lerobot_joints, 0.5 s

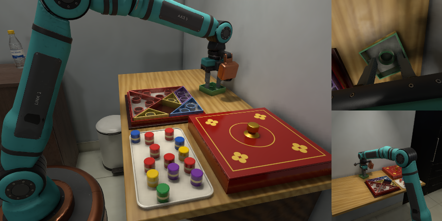R joints -21 20 88 0 72 98, 791 278 32, 0 0 -100, 98 22 0, 44. Camera 499 -579 366, 8 88 -46, 100 -10 0
{"j1.pos": -20.9, "j2.pos": 19.7, "j3.pos": 88.1, "j4.pos": -0.1, "j5.pos": 72.1, "j6.pos": 98.2, "grip.pos": 40}

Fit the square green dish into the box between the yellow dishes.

{"j1.pos": -20.9, "j2.pos": 19.9, "j3.pos": 89.1, "j4.pos": -0.2, "j5.pos": 71.0, "j6.pos": 98.2, "grip.pos": 40}
